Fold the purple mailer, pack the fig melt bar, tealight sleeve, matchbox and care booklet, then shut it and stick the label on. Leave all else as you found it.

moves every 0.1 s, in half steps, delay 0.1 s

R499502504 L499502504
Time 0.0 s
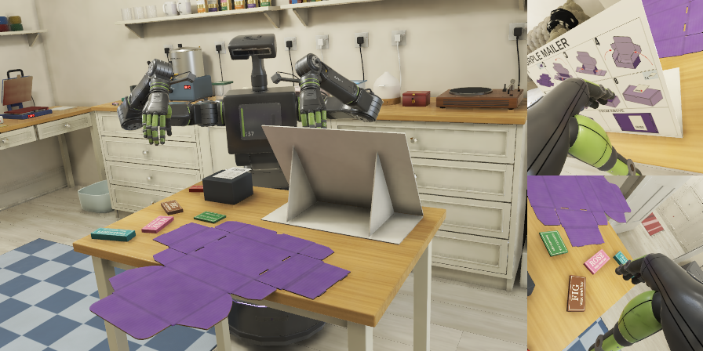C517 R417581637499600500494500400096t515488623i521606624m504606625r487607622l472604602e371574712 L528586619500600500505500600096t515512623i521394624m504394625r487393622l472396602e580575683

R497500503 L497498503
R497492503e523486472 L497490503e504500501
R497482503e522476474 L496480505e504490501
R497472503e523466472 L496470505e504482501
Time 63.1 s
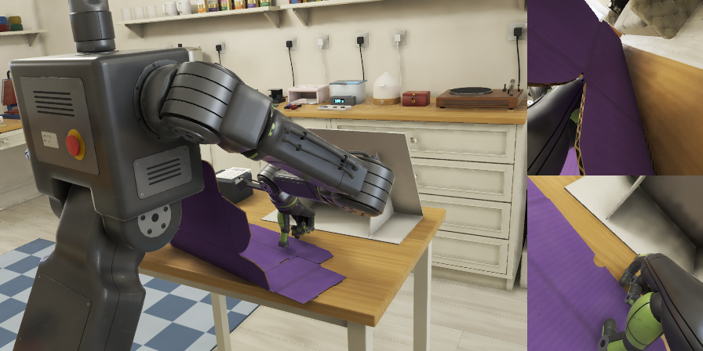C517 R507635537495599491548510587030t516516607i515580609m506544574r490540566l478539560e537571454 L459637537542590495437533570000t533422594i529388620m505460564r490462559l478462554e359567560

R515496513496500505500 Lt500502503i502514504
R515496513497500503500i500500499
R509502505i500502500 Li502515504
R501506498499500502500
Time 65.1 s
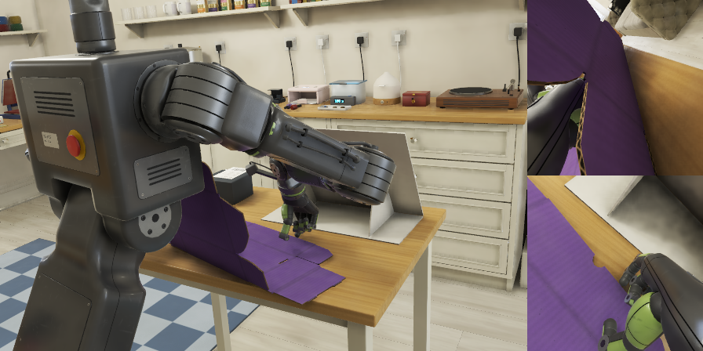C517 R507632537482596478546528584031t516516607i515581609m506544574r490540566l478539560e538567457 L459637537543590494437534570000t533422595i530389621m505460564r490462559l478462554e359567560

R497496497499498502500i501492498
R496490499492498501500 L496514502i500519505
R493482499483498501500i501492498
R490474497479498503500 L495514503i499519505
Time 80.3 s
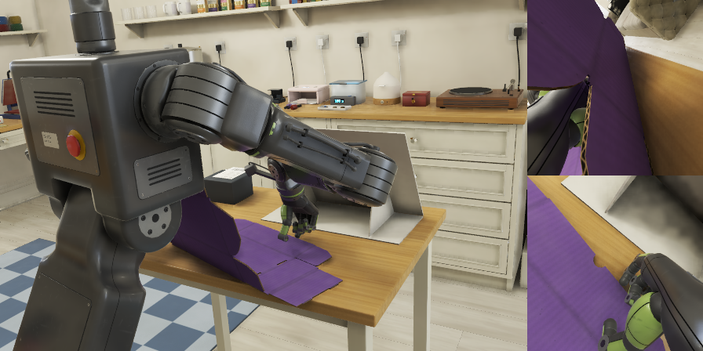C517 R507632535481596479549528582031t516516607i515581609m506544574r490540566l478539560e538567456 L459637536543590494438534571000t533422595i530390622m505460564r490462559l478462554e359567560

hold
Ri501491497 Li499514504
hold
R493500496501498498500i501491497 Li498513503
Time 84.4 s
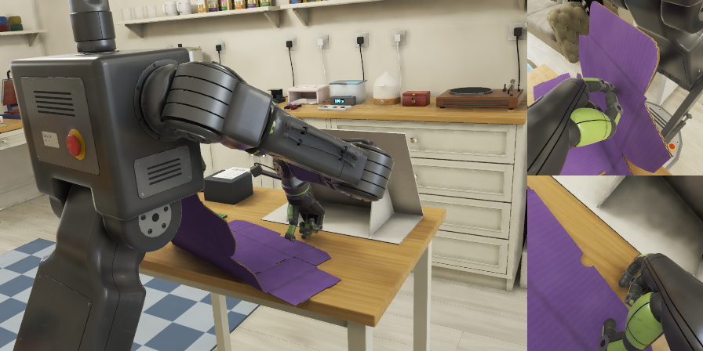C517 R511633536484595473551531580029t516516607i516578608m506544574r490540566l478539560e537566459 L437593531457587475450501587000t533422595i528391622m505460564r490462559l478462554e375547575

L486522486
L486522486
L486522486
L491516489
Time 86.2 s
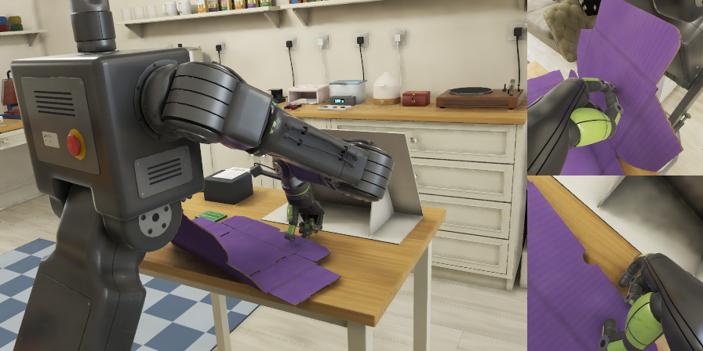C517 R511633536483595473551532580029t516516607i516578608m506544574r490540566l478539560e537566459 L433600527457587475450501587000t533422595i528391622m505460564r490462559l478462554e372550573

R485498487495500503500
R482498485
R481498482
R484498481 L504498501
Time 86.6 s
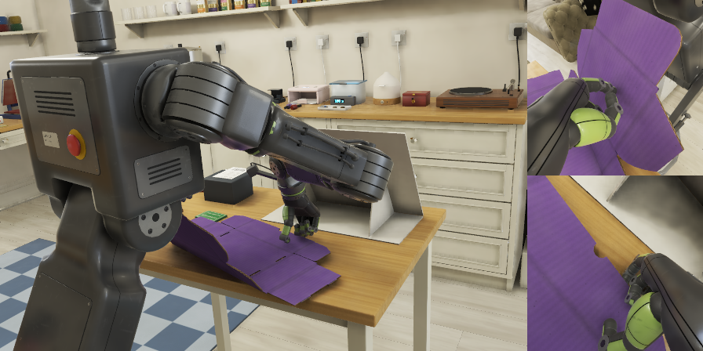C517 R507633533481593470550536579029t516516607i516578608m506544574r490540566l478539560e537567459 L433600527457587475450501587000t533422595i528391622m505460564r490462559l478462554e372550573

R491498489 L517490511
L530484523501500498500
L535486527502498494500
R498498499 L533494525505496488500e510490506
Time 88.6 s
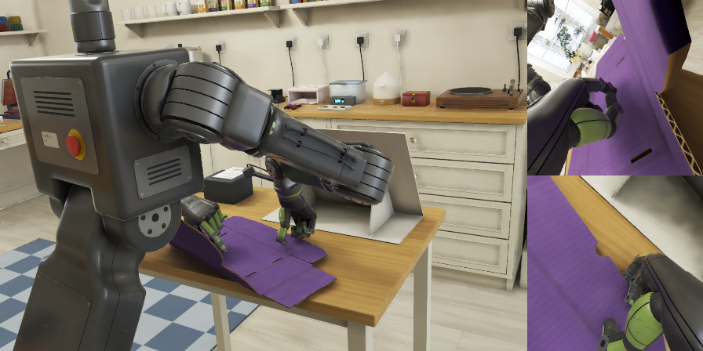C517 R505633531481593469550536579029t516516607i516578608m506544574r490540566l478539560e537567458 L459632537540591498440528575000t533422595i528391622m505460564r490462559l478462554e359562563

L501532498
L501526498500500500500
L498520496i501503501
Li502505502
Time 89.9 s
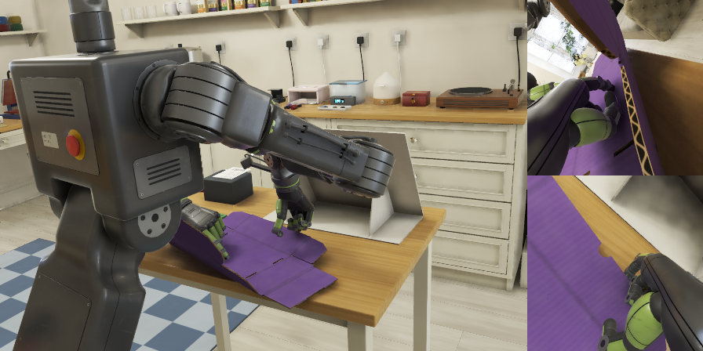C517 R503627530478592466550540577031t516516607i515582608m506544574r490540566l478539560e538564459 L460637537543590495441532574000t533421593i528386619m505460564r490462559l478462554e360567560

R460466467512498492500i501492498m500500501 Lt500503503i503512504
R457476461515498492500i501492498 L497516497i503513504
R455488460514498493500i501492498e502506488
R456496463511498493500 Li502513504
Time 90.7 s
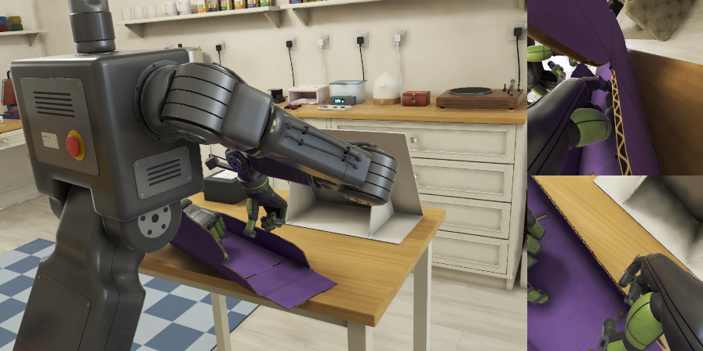C517 R488621518486597478553526581029t516516607i516577607m506544575r490540566l478539560e538567455 L460637536543590495441532574000t533422595i529388620m505460564r490462559l478462554e360567560

R481520482i500496500
Ri500497500
Ri500497501 Lt500501501i502515505
Ri500498501 Li502516505
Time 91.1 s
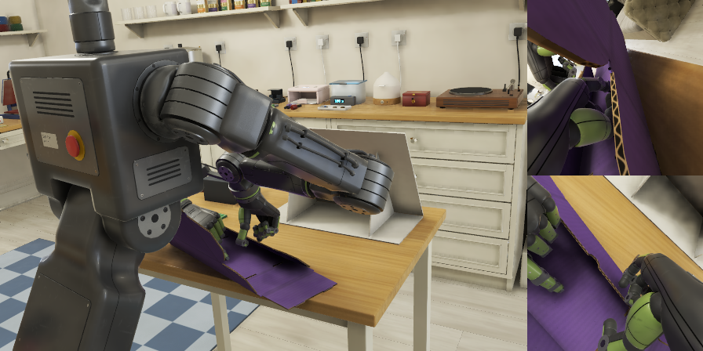C517 R484624515487597479553525581028t516516607i516576606m506544575r490540566l478539560e537570455 L460637536543590495441532574000t532422596i529388621m505460564r490462559l478462554e360568560

Ri500498502 Lt500501500
Li502515504
Ri500499502
Lt501500500i502516504
Li501517505
Ri500500502
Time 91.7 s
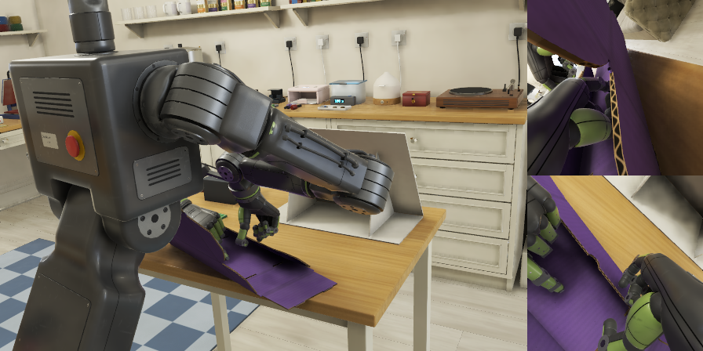C517 R484624515487597479553525581029t516516607i516576607m506544575r490540566l478539560e537570455 L460637536544590495441533574000t533422595i529388621m505460564r490462559l478462554e360568560

Li501518505
hold
hold
Ri499501502 Li501518505
Lt500499500i501519505
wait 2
Ri499501503 Li501519505
Li501520505l500500501
Ri499502503
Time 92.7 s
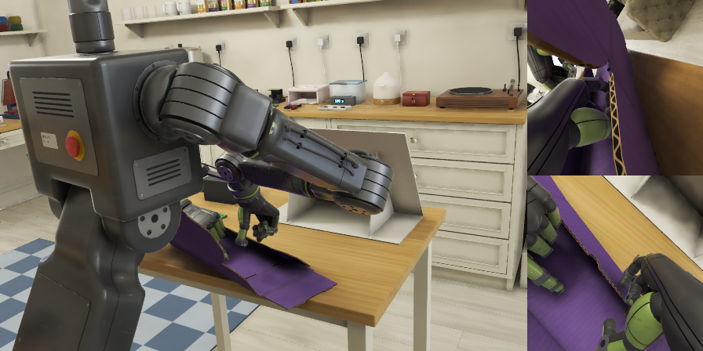C517 R484623515487597480553524581029t516516607i516577607m506544575r490540566l478539560e537570455 L460637536544590495441533574000t533422595i529389621m505460564r490462559l478462554e360568560

hold
hold
Li501520505
hold
Ri499503502 Li501521505
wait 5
Ri499503501 Li502521505l499500500
hold
hold
Li501522505
hold
hold
R510494506 L496516505
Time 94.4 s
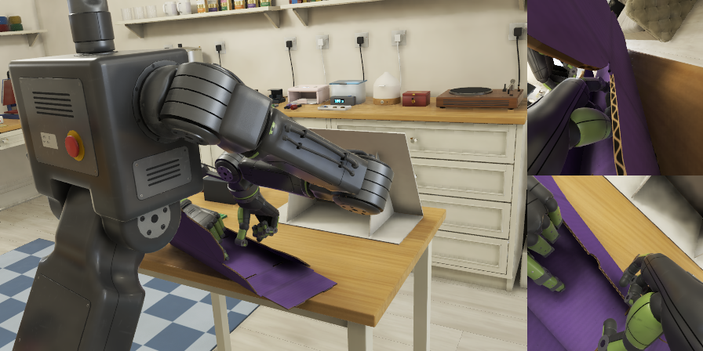C517 R484623514487597480553524581029t516516607i516578607m506544575r490540566l478539560e537570455 L460637536544590495441533574000t533422595i529390621m505460564r490462559l478463554e360568560

R524482518 L496514505l501500500
R539478528i500502502
R544480532496500502500i500500501e516470506
R542472528i500499500
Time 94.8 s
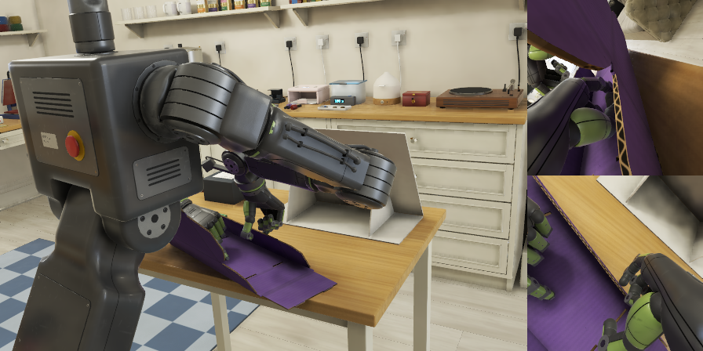C517 R488620518486597478553526581031t516516607i515581609m506544575r490540566l478539560e538568455 L460637536544590495441533574000t533422595i530390621m505460564r490462559l478463554e360568560

R539462522497500503500i500498499
R531448510497500503500i500497498
R521442500
R509462495i500499499
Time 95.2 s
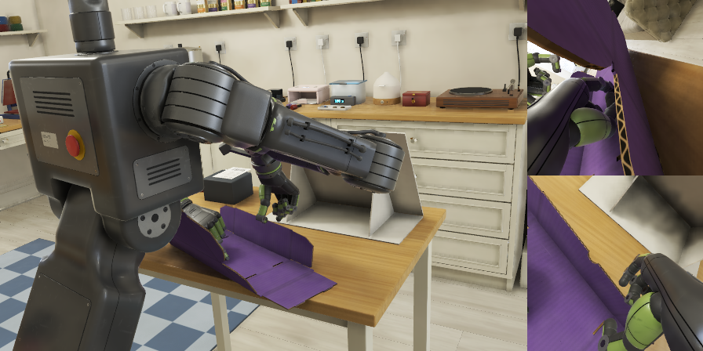C517 R496613523484596476552529580030t516516607i516579608m506544575r490540566l478539560e542561456 L460637536543590495441533574000t533422595i530390621m505460564r490462559l478463554e360567560

R503486497 Li499521505
hold
hold
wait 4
Rt504502501i500503502
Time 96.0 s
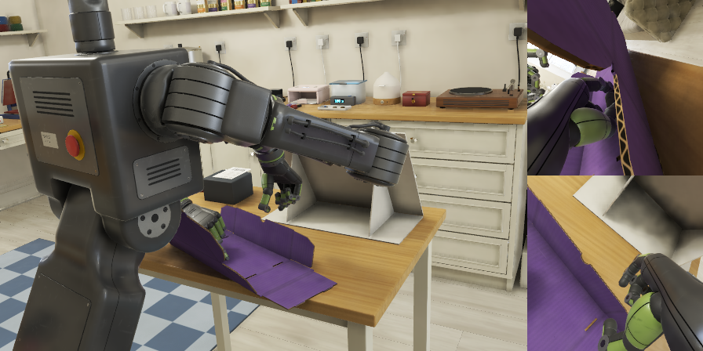C517 R498608523484596476552529580029t516516607i516578607m506544575r490540566l478539560e543559456 L460637536543590495441533574000t533422595i529390621m505460564r490462559l478463554e360567560

Rt527515504i500518507m499500515r500499504l500500501
Rt547535497i503538506m498529545r498509534l500500514 Li499520505
Rt548554483i508553492m498582543r494551553l493522540
Rt525562469i508543484m499601512r493595531l483565536
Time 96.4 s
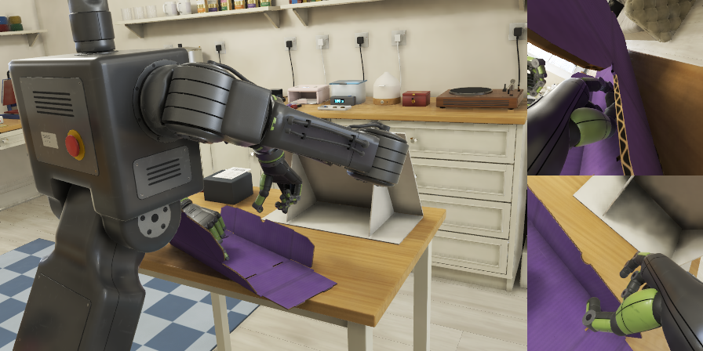C517 R498608523484596475552529580033t563548606i519618613m504574622r488551604l479540579e543559456 L460637536543590495441533574000t533422595i529390622m505460564r490462559l478463554e360567560

Rt496555468i508520489m500574485r494588500l480579509
Rt486534478i504508492r499549482l485558486
Rt489513492i503502498m500506495l495519489
Rt496497506i502494505m500477514r501496503l498504497
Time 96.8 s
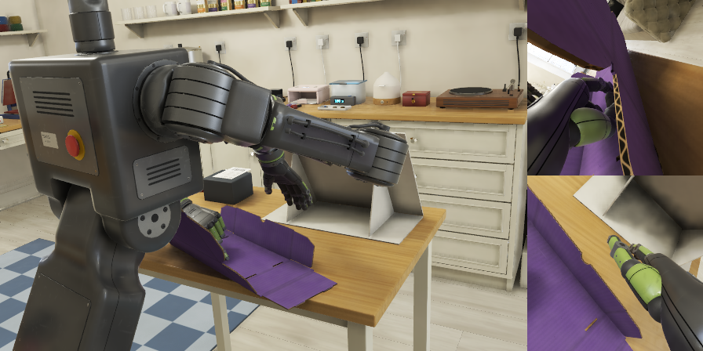C517 R498608523484596476552529580028t562601573i526641600m504647608r483638605l458618590e543559456 L460637536543590495441533574000t533422595i529390622m505460564r490462559l478463554e360567560

Rt492489515i503486513m501420512r503446517l503479513
Rt483483518i502474519m501398472r506405490l514436508
Rt475482514i501480513m501425444r506414450l520421474
Rt480490504m500473451r503456443l515446454
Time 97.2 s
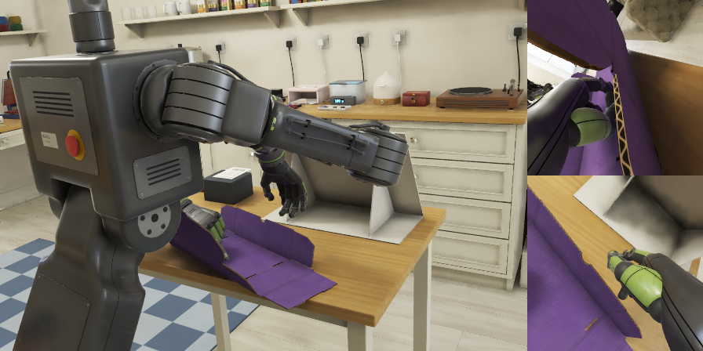C517 R498608523484596476552529580000t548588591i529621616m505550603r488558610l468571604e543559456 L460637536543590495441533574000t533422595i529390622m505460564r490462559l478463554e360567560

Rt489494501i500492503l508484462
Rt497497501m500500493r501500491
Rt500497502i500497502m500501494r500501494l501500494
R510504488502496501500t500498501r500502495l500501495 L495514503
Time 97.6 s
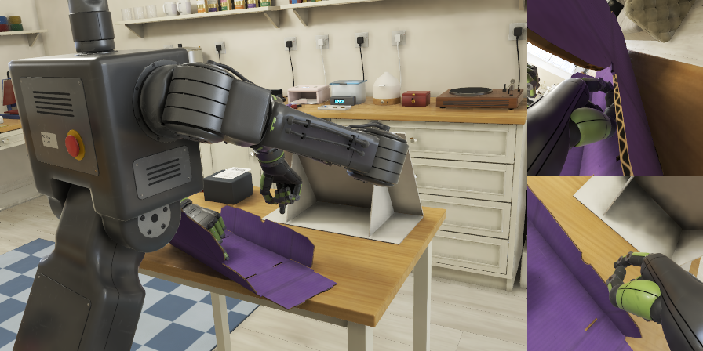C517 R498608523484596476552529580000t533580594i529610621m505539567r490536563l478537559e543559456 L460637536543590495441533574000t533422595i529390622m505460564r490462559l478463554e360567560

R529510469506492502500r500500498l500500498
R547514451510488506500r500501499l500501499
R560520435511486509500e532484381 Li499519504
R567524426511486512500e525474367
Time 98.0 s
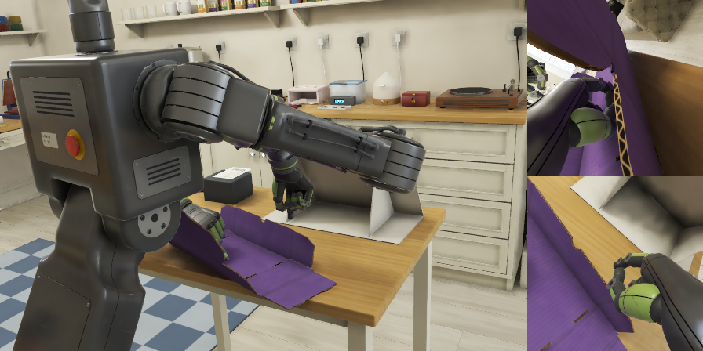C517 R505611515483596479546527585000t533578595i529610621m505540564r490537559l478537555e547559445 L460637536543590495441533574000t533422595i529391622m505460564r490462559l478463554e360567560

R567526423511488512500
R560528420514488512500 L495514506
R554532414517486511500 Li500518504
R532532412518482510500
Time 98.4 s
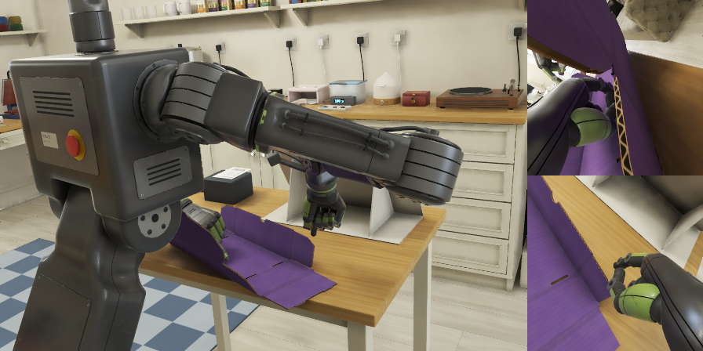C517 R519617498476596486534522591000t533578595i529610621m505540564r490538558l478538555e550553416 L460636535543590495441532574000t533422595i528391622m505460564r490462559l478463554e360567560

R501534412521480510500 Li500517504
R465530426522480505500
R436520449520482501500
R424516470517484499500 Li501516504
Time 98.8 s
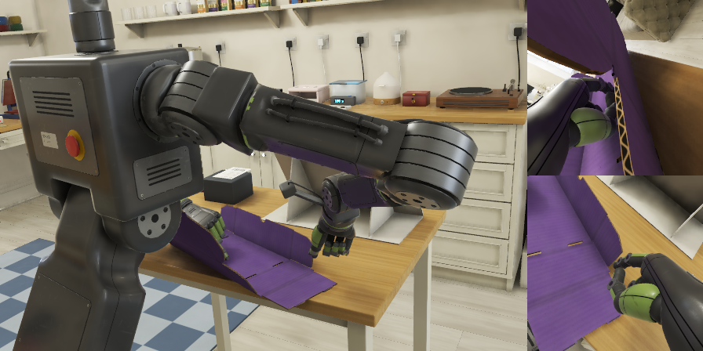C517 R516624481473596497520509598000t533578595i529610621m505540564r490538558l478538555e545545393 L460636535543590495441532574000t533422595i528392622m505460564r490462559l478463554e360567560

R426516482513488497500
R445524491508492496500
R474534497504496498500 Li501516504
R494538500
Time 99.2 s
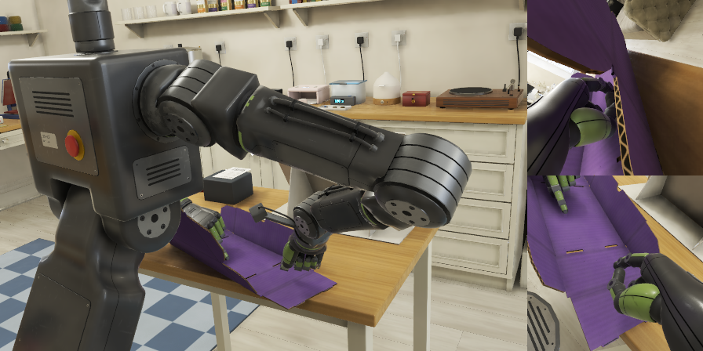C517 R503629477475597503512500599000t533578595i529610621m505540564r490538558l478538555e542548390 L460636536543590495441532574000t533422595i528391622m505460564r490462559l478463554e360567560

R500534503
R502524501 Li501515504
R500512500
hold
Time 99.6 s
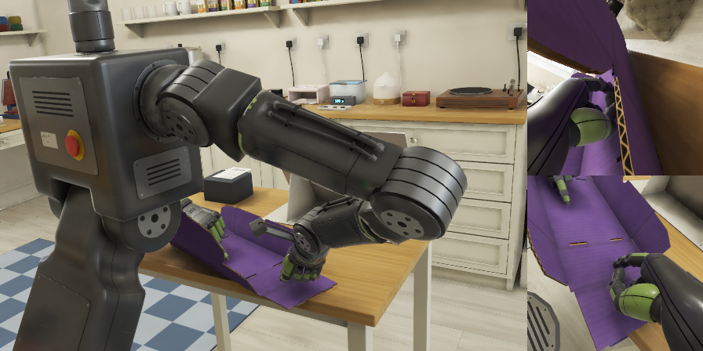C517 R502634477474597504511499599000t533578595i530612621m505540564r490538558l478538555e541552391 L460636536543590496441532574000t533422595i529391622m505460564r490462559l478463554e360567560

Ri498498501
Ri498497501
R507506504 L499514504
R520506507494498500500i498497501 L506514502506498505500
R531506510496496499500i497497501 L512514502i501514504
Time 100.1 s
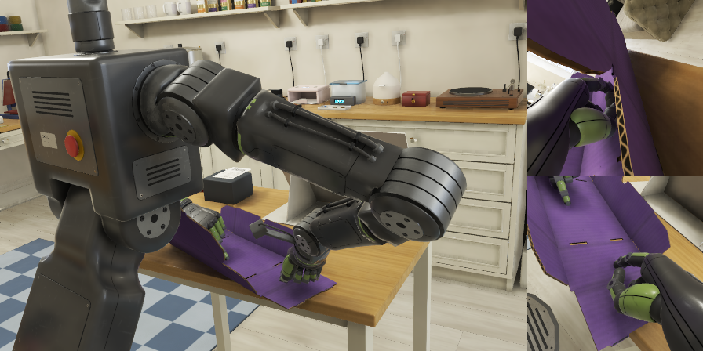C517 R503634478474597505511498599000t533578595i530611621m505540564r490538558l478538555e541552390 L460636536543590496441532574000t533422595i529391622m505460564r490462559l478463554e360567560

R535506511496496499500 L517516501i500513504
R535506511496496499500 L520518501506496505500
R537506512496496499500i496498501 L518518500i499511503
R535506511496496499500i495498501 L518516500
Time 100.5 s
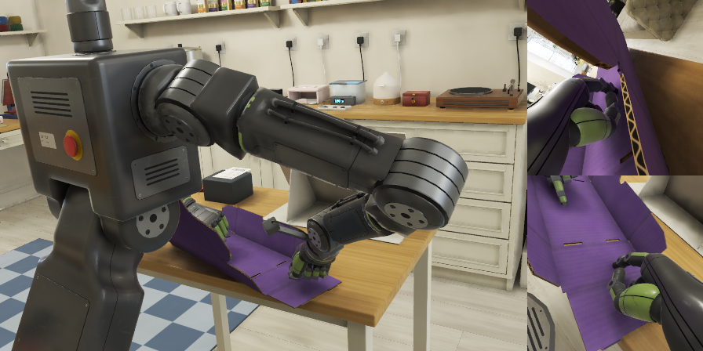C517 R508634480474597504507498600000t533578595i531609621m505540564r490538558l478538555e543550393 L463636535544590495440533573000t533422595i530393623m505460564r490462559l478463554e362568560

R535506511494496500500i495499501e516486524 L518516500508496506500i499510503
R535506511e518482525 L517516501
R535506511494498498500i495498501e515486523 L516518500i499509502
R535506511494496498500e513488522 L516516500506496505500
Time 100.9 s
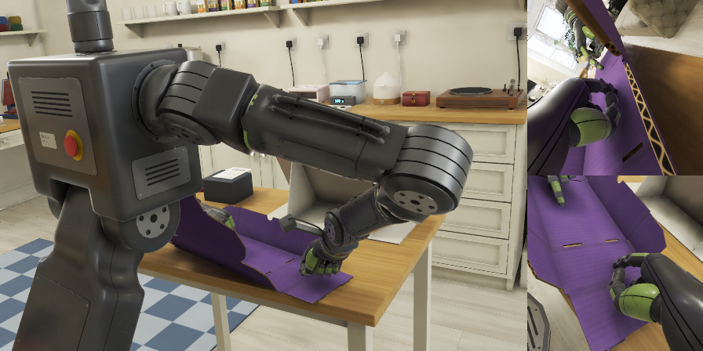C517 R514634483474596503504498600000t533578595i530610621m505540564r490538558l478538555e546547397 L467636535544590496439532572000t533422595i528393623m505460564r490462559l478463554e365570561

R535506511496496499500 L517516499i501508502
R530506507496498499500 L514514499i501507502
hold
L500516503i502506502
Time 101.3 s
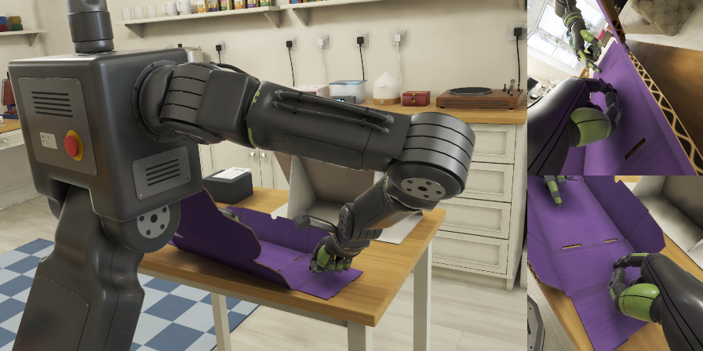C517 R520634485474597503500497600000t533578595i529610621m505540564r490538558l478538555e548544400 L470636534544590497438532571000t533422595i527393622m505460564r490462559l478463554e368571561

hold
Li502505502
R507494498
R505470497 L500512500i503505502
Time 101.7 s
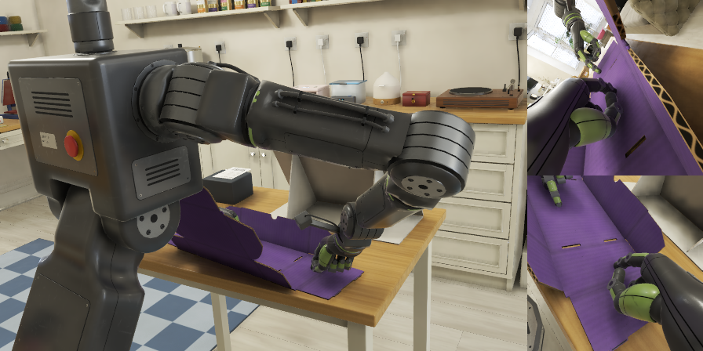C517 R521634485474597502500498600000t533578595i529610621m505540564r490538558l478538555e548544401 L470636534544590497438532572000t533422595i528392622m505460564r490462559l478463554e368571561

R513454500493502505500
R529454506491502511500i502501500
R546466510487502518500i504502499 Li502506501
R557482514484502526500e506508521 Li502505501
